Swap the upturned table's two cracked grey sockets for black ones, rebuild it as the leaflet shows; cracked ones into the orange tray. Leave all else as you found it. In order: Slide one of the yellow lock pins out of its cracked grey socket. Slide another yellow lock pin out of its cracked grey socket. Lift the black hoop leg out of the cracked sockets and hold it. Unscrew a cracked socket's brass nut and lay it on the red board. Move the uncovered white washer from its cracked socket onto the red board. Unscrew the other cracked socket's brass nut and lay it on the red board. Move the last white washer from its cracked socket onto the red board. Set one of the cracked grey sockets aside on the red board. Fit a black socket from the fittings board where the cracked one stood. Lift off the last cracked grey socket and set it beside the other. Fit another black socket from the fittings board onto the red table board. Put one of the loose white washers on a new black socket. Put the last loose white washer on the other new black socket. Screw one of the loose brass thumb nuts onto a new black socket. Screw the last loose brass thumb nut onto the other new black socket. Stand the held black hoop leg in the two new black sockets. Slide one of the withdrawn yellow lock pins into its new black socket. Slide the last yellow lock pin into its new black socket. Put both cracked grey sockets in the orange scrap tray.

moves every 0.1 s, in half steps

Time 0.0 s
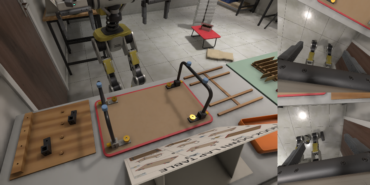C547 R433578412500600500413500450110e370517448 L518575436500600500413500450110e555536495

hold
B504500495
B513500483
B526499466
R500502497 L499502494 B537498451
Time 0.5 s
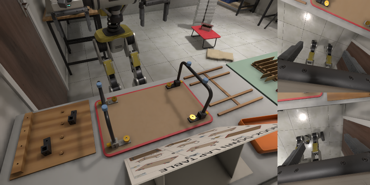C547 R428577408500600500410500456110e369517448 L515575425500600500410500456110e556536485

R498502496 B545498440
B550497434
B551497433
B547497437
R499500502 B540498445
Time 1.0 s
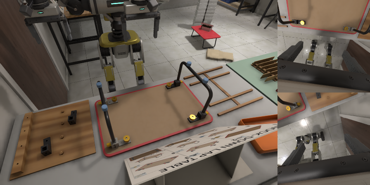C547 R410578392500600500402500479110e363517446 L498575388500600500402500479110e553536437

B531499458
B520499474
R502500501 B509499491
R502498501 L502498504 B509500504
B522501513
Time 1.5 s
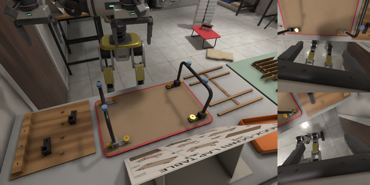C547 R406577387500600499401500485110e361517444 L494575378500600500401500485110e550536419

B538501519
B550501524
R502502497 B556501527
R503500500 L502500501 B556501527
B549501524
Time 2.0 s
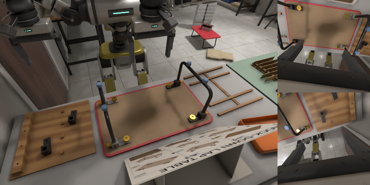C547 R422578353500600500403500475110e370517409 L510575353500600500403500476110e561536402

B538501519
R496498505 L498498503 B524501512
B509500505
hold
hold
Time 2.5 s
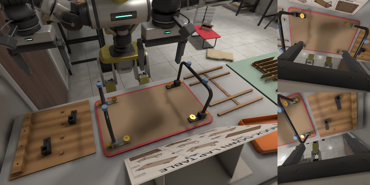C547 R427578344500600500404500472110e375517394 L515575346500600500404500473110e566536394

hold
hold
hold
hold
hold
R503500500500502497500
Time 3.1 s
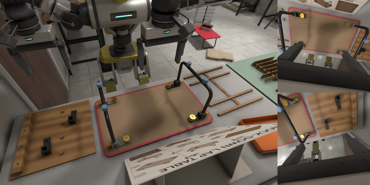C547 R427578344500600500404500473110e375517394 L515575346500600500404500473110e566536395

R506500502500506493500
R514498505502512487500
R521496505503518480500e489506512
R528494506503524472500e485508517
R534488508506528465500e478514516
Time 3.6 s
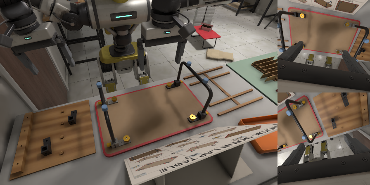C547 R431577345513599500402512483110e372519396 L515575346500600500404500473110e566536395

R541482508509534457500e474518518
R548472505513540452500e470524520
R553462502517546446500e469530522
R554448497522550439500e468534524
R552434493530552432500e466540522
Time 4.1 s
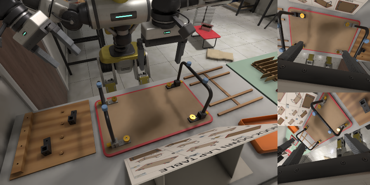C547 R445568346560580498423558528110e365525402 L515575346500600500404500473110e566536395

R548420488539554427500e466544520
R540408482547554423500e465552517
R528398476556552417500e468556514
R512394467567550412500e471562509
R496394458576544410500e476566502
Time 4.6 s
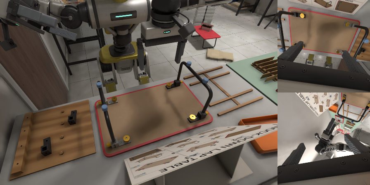C547 R454542340596523481502559581110e356539406 L515575346500600500404500473110e566536395

R479402450585536408500e481568496
R469418445593526407500e485568489
R465438440601518406500e490572480
R467462436607510408500e498566472
R475484439608502413500e502558470
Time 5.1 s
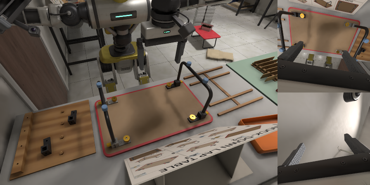C547 R446522325583471452531453582110e353557402 L515575346500600500404500473110e566536395

R485504447611494420500e508548469
R494518454609492429500e509540467
R502536460605494438500e512530467 Le502496501
R508558462600498454500e515522466 Le499500502
R509574467589504473500e516516465
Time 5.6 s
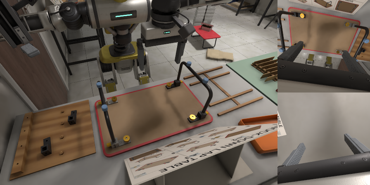C547 R445530312568485428478402499110e356567393 L515575346500600500404500473110e566536395

R511586475578506492500e515508466
R511592488570504506500e516504467
R515592503565502516500e519502464
R516592519561498522500e518498466
R515584533557494524500e519494467
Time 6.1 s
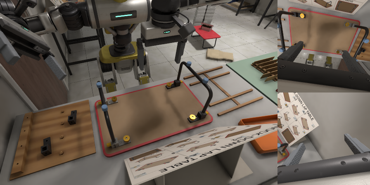C547 R449554311565537433482423439110e361568384 L515575346500600500404500473110e566536395

R511574545553492526500e522492467
R507564555549490528500e520490470
R501556560546488529500e518486471
R494546562542488531500e519484474
R490534562538486530500e519482477 Le500496500
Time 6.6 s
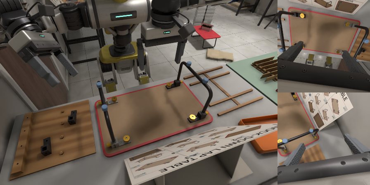C547 R450571326554577466505456410110e366565377 L515575346500600500404500473110e566536395

R486526559533486529500e520480480
R481520556529486528500e519482481
R479512549526486526500e517484483
R478506543522488524500e515482486
R479502539518490523500
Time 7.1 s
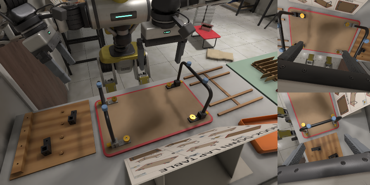C547 R446576340537593492523483404110e370560372 L515575346500600500404500473110e566536395

R481500533515490521500
R483500527513492517500
R486498519511494513500
R491498513507496508500e504490498
R495498506504498505500
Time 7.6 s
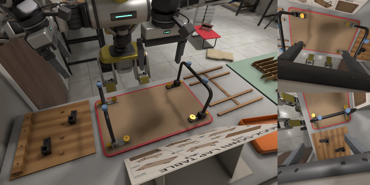C547 R441576347521597506532499405110e372557370 L515575346500600500404500473110e566536395

R498500503
hold
hold
hold
R502524507500500497460 L500500500500500500460
